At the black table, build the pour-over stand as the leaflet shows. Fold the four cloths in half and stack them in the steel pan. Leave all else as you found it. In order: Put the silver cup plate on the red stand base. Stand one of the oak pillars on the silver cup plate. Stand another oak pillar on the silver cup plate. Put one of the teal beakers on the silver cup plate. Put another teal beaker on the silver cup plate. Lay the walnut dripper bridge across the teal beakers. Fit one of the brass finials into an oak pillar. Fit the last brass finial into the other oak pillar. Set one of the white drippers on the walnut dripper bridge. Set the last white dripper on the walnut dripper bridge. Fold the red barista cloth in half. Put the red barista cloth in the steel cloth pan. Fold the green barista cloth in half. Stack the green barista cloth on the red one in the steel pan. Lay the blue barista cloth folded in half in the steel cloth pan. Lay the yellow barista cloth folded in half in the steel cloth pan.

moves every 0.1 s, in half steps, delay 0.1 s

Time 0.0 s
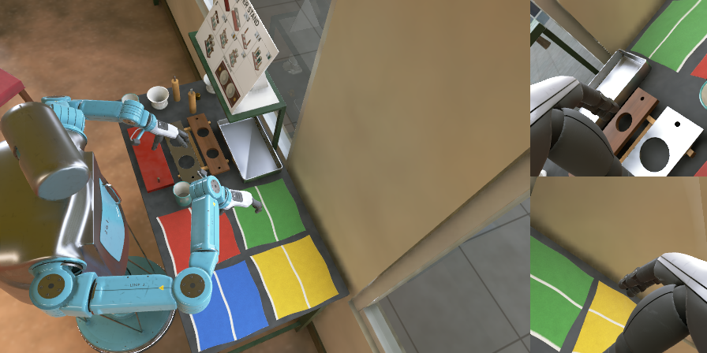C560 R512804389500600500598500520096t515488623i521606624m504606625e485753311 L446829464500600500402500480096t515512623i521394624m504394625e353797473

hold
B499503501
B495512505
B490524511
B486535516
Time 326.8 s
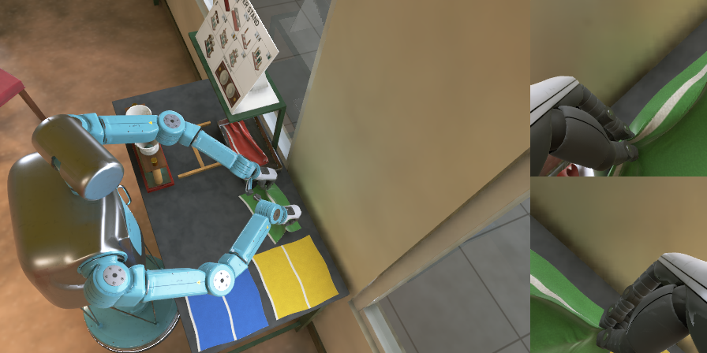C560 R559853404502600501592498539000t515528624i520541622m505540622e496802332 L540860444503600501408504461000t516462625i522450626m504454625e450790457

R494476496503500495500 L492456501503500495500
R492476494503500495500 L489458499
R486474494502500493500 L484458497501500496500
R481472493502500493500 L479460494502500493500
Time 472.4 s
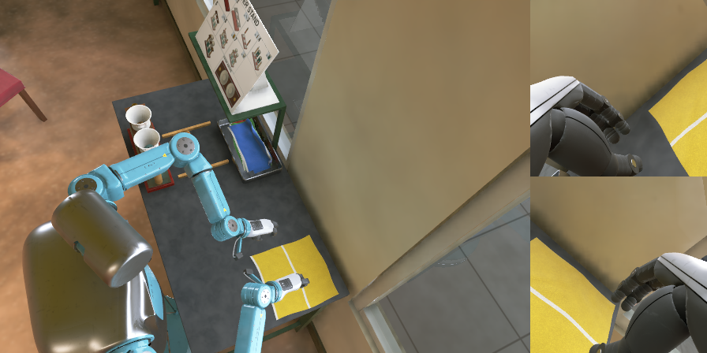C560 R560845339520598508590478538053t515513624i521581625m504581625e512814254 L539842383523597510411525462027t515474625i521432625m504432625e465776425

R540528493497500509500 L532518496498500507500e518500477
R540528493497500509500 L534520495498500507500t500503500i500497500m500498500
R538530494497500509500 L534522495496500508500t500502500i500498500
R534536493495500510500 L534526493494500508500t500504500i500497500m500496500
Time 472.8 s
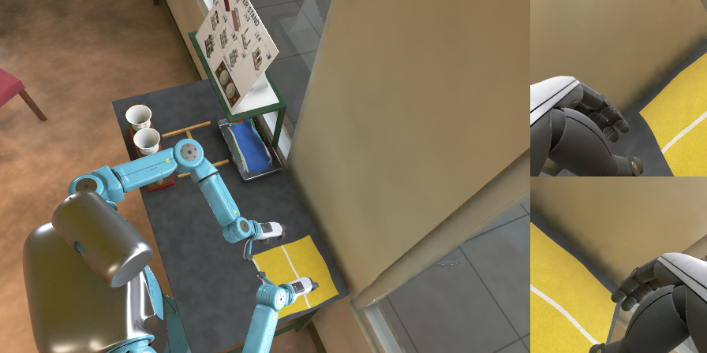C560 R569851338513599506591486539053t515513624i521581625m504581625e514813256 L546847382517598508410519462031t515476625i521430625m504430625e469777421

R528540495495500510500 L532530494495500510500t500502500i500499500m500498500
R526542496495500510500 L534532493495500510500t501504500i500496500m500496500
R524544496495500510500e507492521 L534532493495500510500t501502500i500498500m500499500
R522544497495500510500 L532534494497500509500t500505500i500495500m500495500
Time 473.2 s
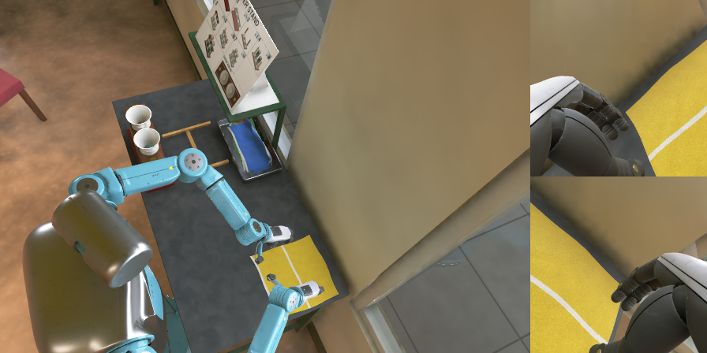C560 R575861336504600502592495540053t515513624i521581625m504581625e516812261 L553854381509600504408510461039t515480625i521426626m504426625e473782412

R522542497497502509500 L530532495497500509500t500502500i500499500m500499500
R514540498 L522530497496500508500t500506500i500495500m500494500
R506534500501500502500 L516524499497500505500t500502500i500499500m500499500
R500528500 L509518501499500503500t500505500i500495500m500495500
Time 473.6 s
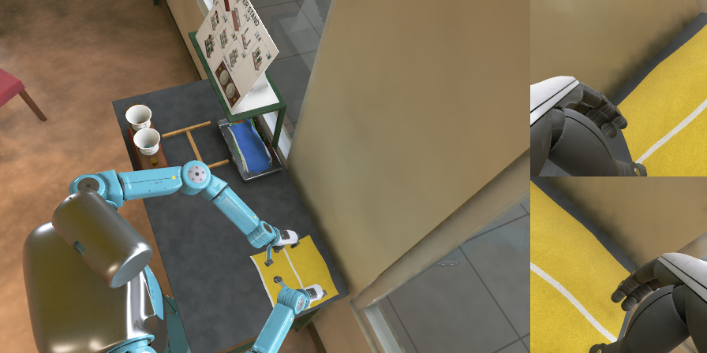C560 R578868336500600500592500539053t515513624i521581625m504581625e516812265 L558859380503600502408504461047t515484625i521423626m504422625e475785406

R498520501 L506512500499500503500
R500512500 L503508501
hold
hold
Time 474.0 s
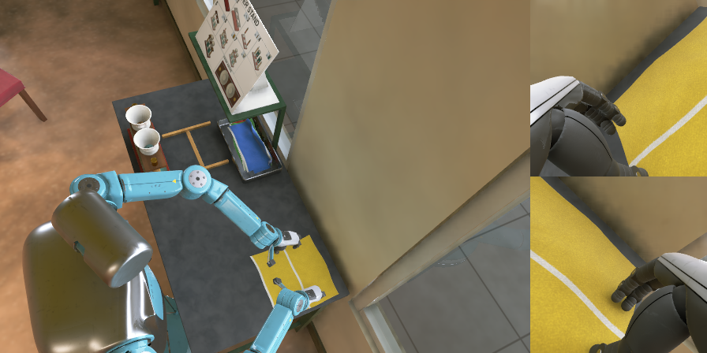C560 R578872336500600500592500539053t515513624i521581625m504581625e515813266 L559862380502600501408502461054t515487625i521419626m504419625e476787403

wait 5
L501500502
hold
hold
hold
hold
R500504500
R500508500
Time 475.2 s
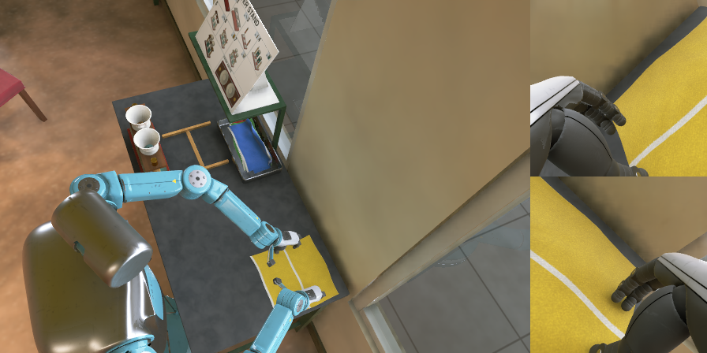C560 R578872336500600500592500539053t515513624i521581625m504581625e515813266 L559862380502600501408502461054t515488625i521419626m504419625e476787403

R500508500
R500508500
R498510501
R497510499
hold
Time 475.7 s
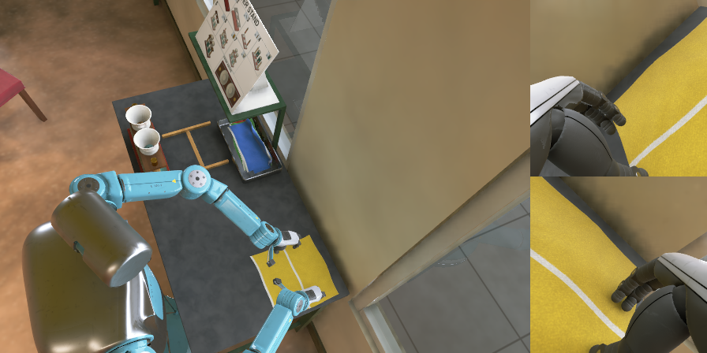C560 R578873336500600501592500539054t515512624i521581625m504581625e515814266 L559862380502600501408502461054t515488625i521419626m504419625e476787403

Rt501500501
Ri500501500
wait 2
Rm501501501
R500510500498500501500
R500510500497500503500
hold
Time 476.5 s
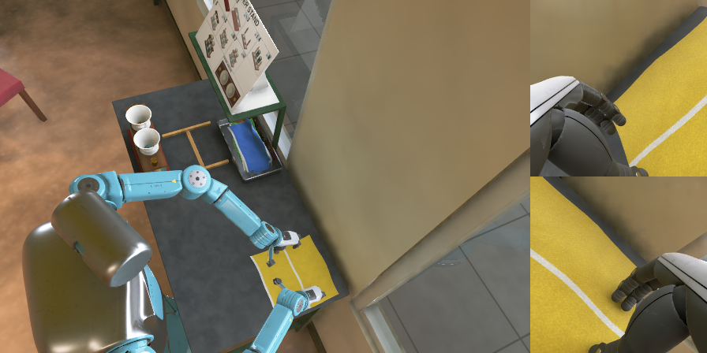C560 R578873336500600500592500539054t515512625i521581625m504581625e515813267 L559862380502600501408502461054t515488625i521419626m504419625e476787403

R497508499i500499500m500500501
R498510501t500504499i500495500m500495500
R501510502
R503510501t500505500i500495500m500495500
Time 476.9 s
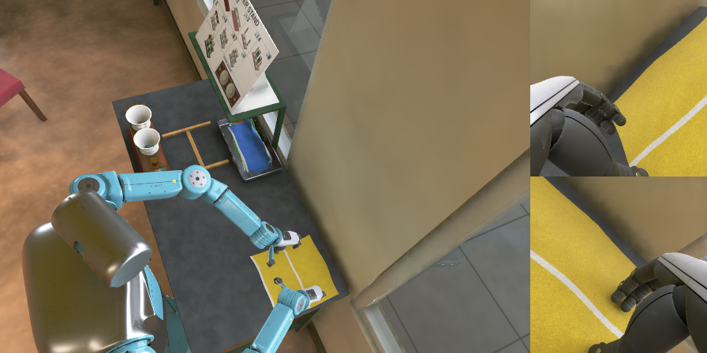C560 R578873336500600499592501539050t515514625i521579625m504579625e515813267 L559862380502600501408502461054t515488625i521419626m504419625e476787403

R503510501t500504500i500495500m500495500 L500500500
R503510501t500504500i500495500m500495500
R503510501t500504500i500495500m500495500
R503510501t500504500i500495500m500495500
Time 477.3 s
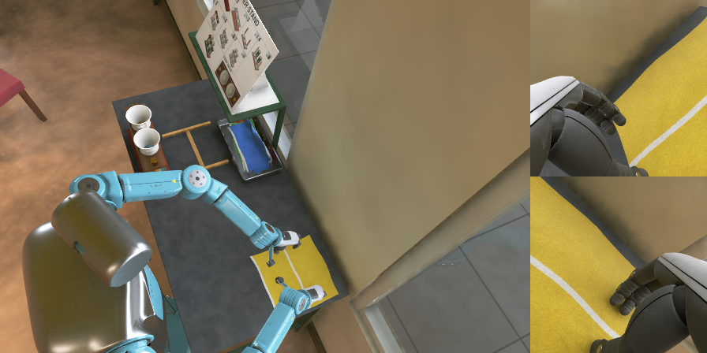C560 R580873337499600499592501539041t515518624i521574625m504574625e515813268 L559862380502600501408502461054t515488625i521419626m504419625e476787403

R503510501t500505500i500495500m500495500
R503510501i500495500m500495500
R503510501t500506500i500495500m500495500
R503512501i500495500m500495500
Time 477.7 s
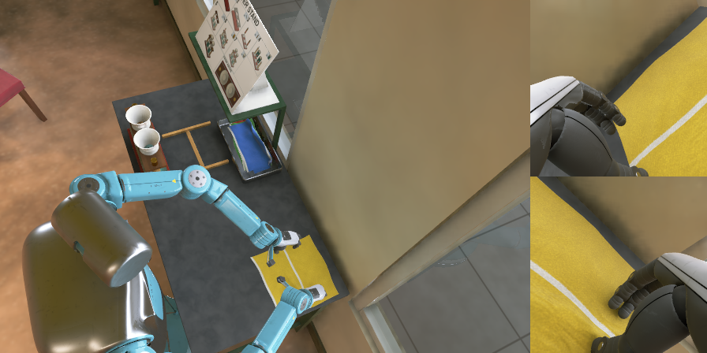C560 R581872337499600500592501539034t515520625i521570625m504569625e516812270 L559862380502600501408502461054t515488625i521419626m504419625e476787403

R503510501t500506500i500495500m500495500
R503510501t500502499i500495500m500495500
R503512501i500494500m500495500
R503512501i500494500m500495500
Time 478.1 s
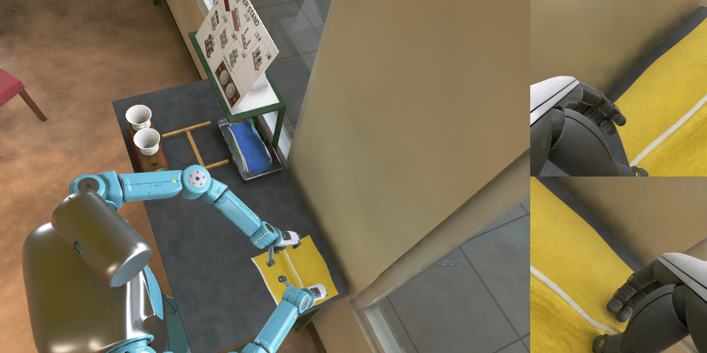C560 R582872338499600499592501539027t515522625i521565626m504564625e516812271 L559862380502600501408502461054t515488625i521419626m504419625e476787403

R503510501i500495500m500495500
R503510501i500494500m500495500
R503512501i500494500m500494500
R503512501i500494500m500494500
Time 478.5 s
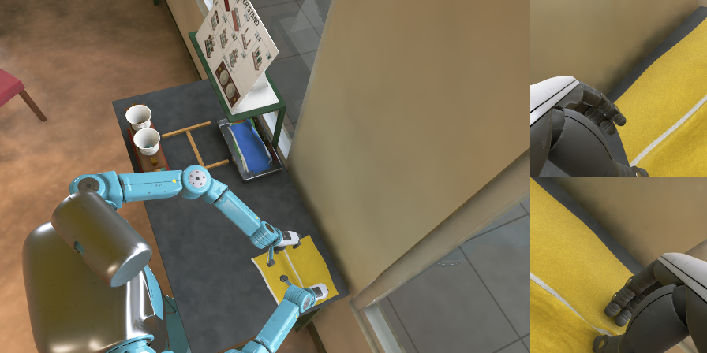C560 R583872338499600500592501539021t515522624i521559626m504558626e516811273 L559862380502600501408502461054t515488625i521419626m504419625e476787403

R503512501i500493499m500494499
Ri500493499m500494499
R497510499i500494499m500494499
Ri500499499m500495500
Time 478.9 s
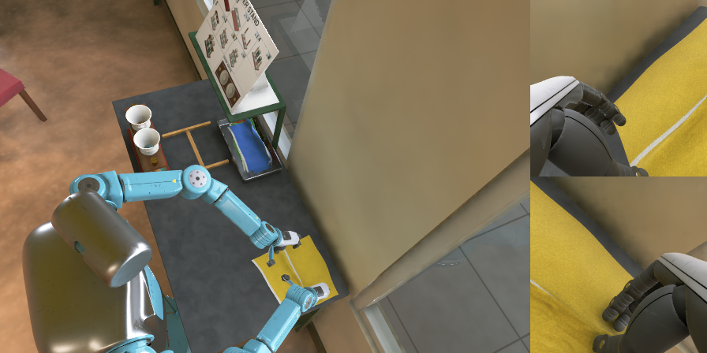C560 R584872339499600499592501539015t515522624i521553626m504551625e517810274 L559862380502600501408502461054t515488625i521419626m504419625e476787403

Rt500508499i500494498m500499499
Rt501520496i499487495m501496498
Rt502529491i498480491m501493495
Rt502525491i498481491m501492496
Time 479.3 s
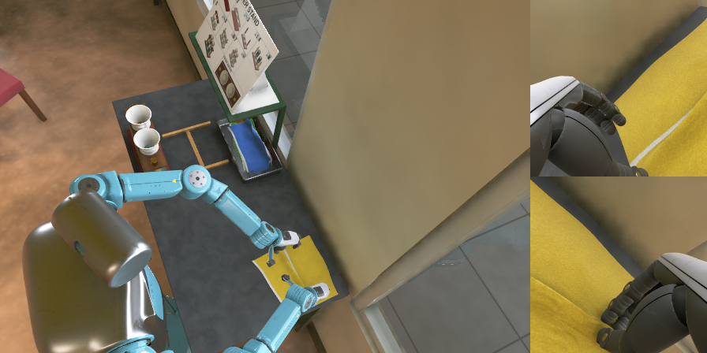C560 R584873339499600499592501539000t516533623i521547624m505547624e517810274 L559862380502600501408502461054t515488625i521419626m504419625e476787403

Rt502522492i498483492m500492497
Rm500493497
Rt502524491i498482490m500492496
Rt503525491i498482491
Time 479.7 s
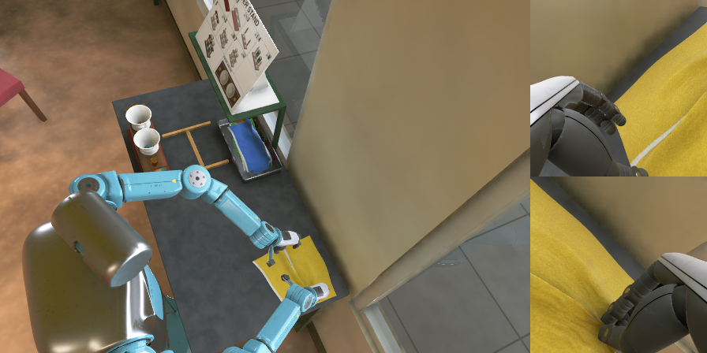C560 R584873339499600499592502539000t516533623i521546624m505544624e517810274 L559862380502600501408502461054t515488625i521419626m504419625e476787403

R497506499t503525490
R497502497
R495496497t503526490
R495488497
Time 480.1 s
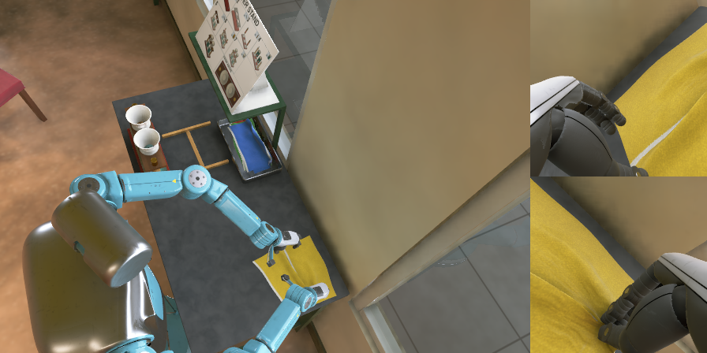C560 R584872339498600499592502539000t516533623i521546624m505544624e517811274 L559862380502600501408502461054t515488625i521419626m504419625e476787403

R495480497501500497500
R495478497
R493478498
R494478500
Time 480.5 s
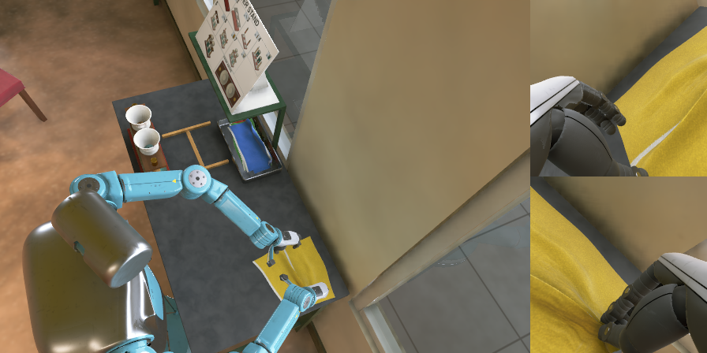C560 R582868338500600499592501539000t516534623i521546624m505544624e517811270 L559862380502600501408502461054t515488625i521419626m504419625e476787403

R492478501
R489478499
R489480497
R489480497
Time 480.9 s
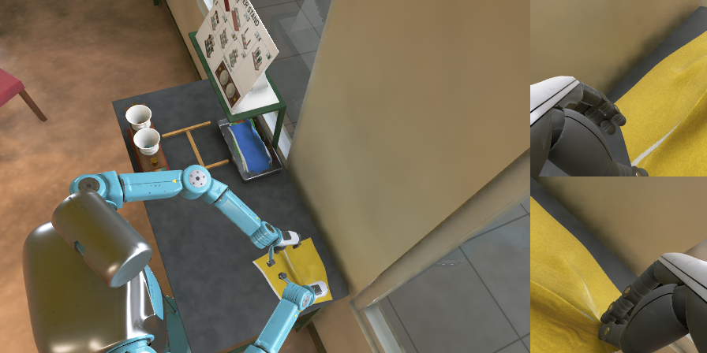C560 R581864338500600500592501539000t516534623i521546624m505544624e517810269 L559862380502600501408502461054t515488625i521419626m504419625e476787403

R489480499
R489480499
R489480499
R489480499
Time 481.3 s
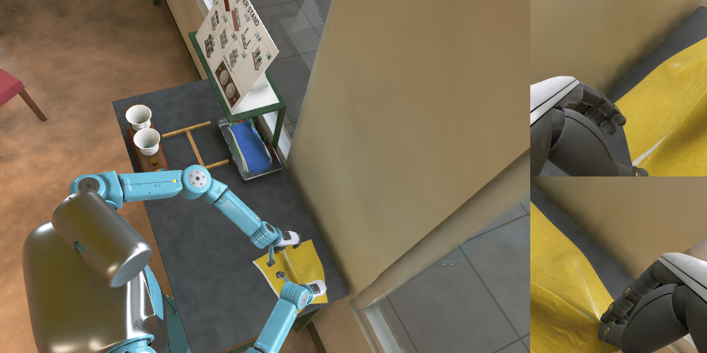C560 R578860338500600500592501539000t516534623i521547624m505544624e517810266 L559862380502600501408502461054t515488625i521419626m504419625e476787403

R489480499
R491482499
R494486500
R496490499
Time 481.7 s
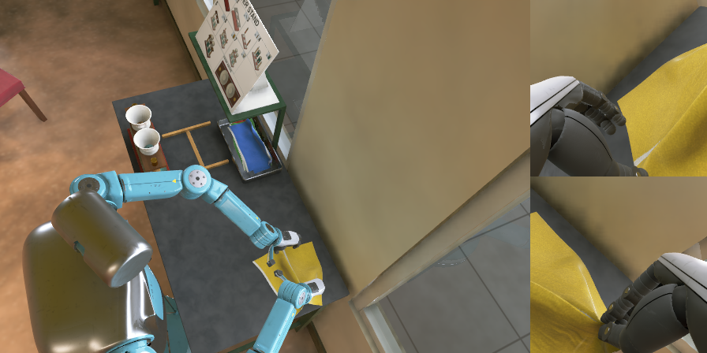C560 R576856338500600500592501539000t516534623i521547624m505544624e518809264 L559862380502600501408502461054t515488625i521419626m504419625e476787403

R496494499
hold
hold
hold
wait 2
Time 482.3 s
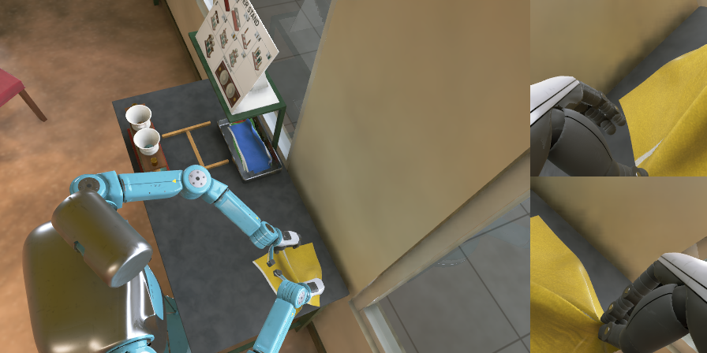C560 R576855337499600499592501539000t516534623i521547624m505544624e518809264 L559862380502600501408502461054t515488625i521419626m504419625e476787403

R501500502
hold
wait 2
L500502500500502500500t500495500i500504500m501504500
L501504497500504500500i500505500m501505500
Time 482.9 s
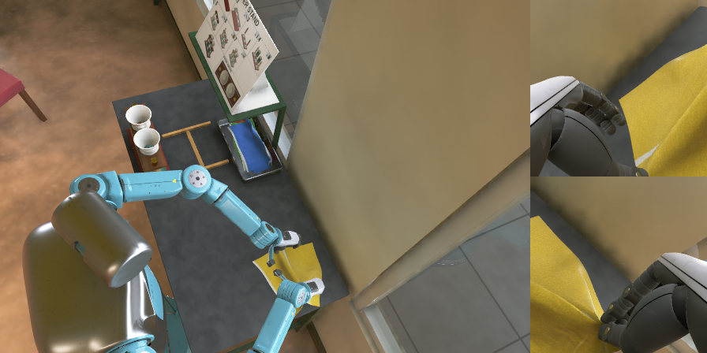C560 R576855338499600499592501539000t516534623i521547624m505544624e518809264 L559862380502600501408502461054t515488625i521419626m504419625e476787403

L501506497501506502500t500498500i500501500m500501500
L501506496499508503500t501491498i500505499m500502499
L501506496498510501500t500498500i500502500m500502500
L503506497500510500500t500493499i500506499m500504499
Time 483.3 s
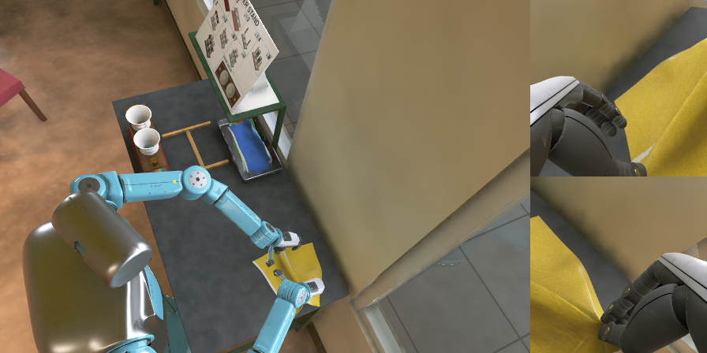C560 R576855338499600500592501539000t516534623i521547624m505544624e518809264 L559863379501600500406501466041t516479624i521425625m504423625e475788403

L503508497501510502500t500503500i500499500m500501500
L503508495499510503500
L503508495498510501500
L501510496500510500500
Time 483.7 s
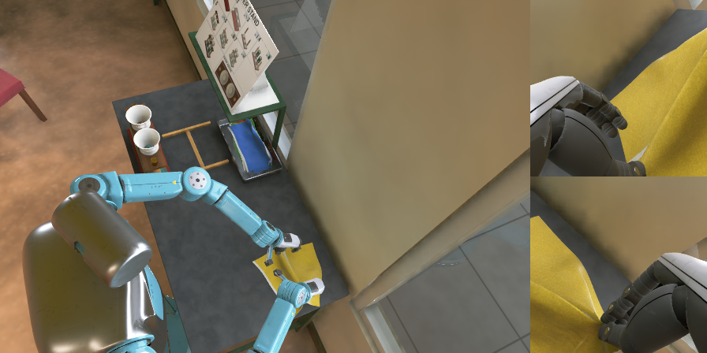C560 R576855338499600499592501539000t516534623i521547624m505544624e518809264 L560865378500600500404500472042t515481624i521425625m504424625e475789403

L501518497500508500500
L501524497501506502500e502508487
L499524498e502508487
R500500500 L500520500e500510487
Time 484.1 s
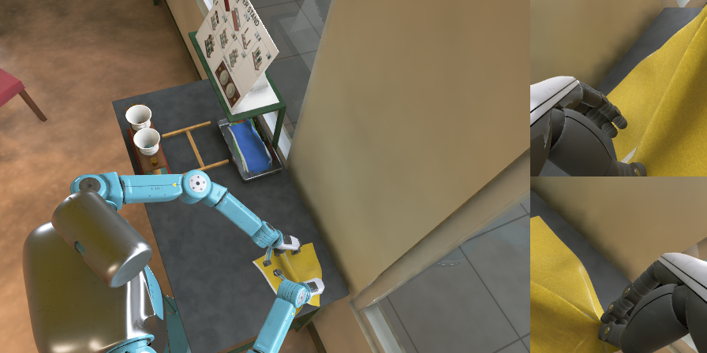C560 R576855338499600499592501539000t516534623i521547624m505544624e518809264 L560869378499600500403499478043t515482624i521424625m504424625e475790401

L500516500
L500512500
hold
hold
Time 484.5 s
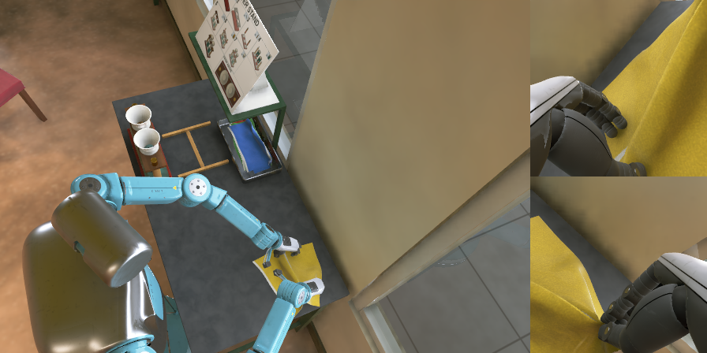C560 R576855338499600499592501539000t516534623i521547624m505544624e518809264 L560872378499600500403499478043t515482624i521424625m504424625e475792399

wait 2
L501502502
L501504502
L500506500
L499506498
